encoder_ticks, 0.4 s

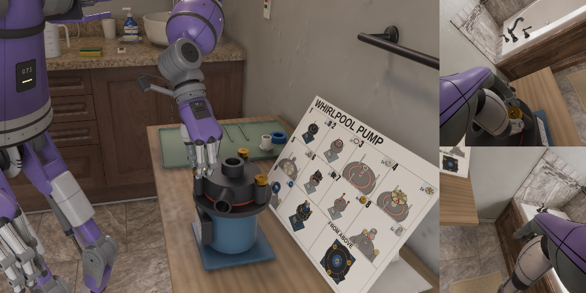R joints 16 27 25 130 36 -94 1, 391 -344 222, 0 0 -100, 100 0 0, 96, tips 15 -12 123, 21 106 124, 4 106 125, -13 107 122. L joints 117 30 -120 110 46 -43 71, 486 12 202, 0 1 -100, -83 55 1, 17, tips 16 -30 124, 23 -63 124, 6 -63 124, -10 -41 57. Torso joints 470. Base. Camera 828 -572 596, -40 80 -45, 89 45 1
2234,2357,2328,3530,2459,976,2056,96,15,-12,123,21,106,124,4,106,125,-13,107,122,3381,2386,677,3297,2568,1561,2860,17,16,-30,124,23,-63,124,6,-63,124,-10,-41,57,470,0,0,2048

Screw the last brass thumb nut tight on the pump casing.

2235,2358,2328,3529,2459,976,2056,96,15,-12,123,21,106,124,4,106,125,-13,107,122,3514,2314,481,3214,2895,1902,2429,3,15,-49,118,22,-56,122,5,-54,121,-10,-43,56,470,0,0,2048
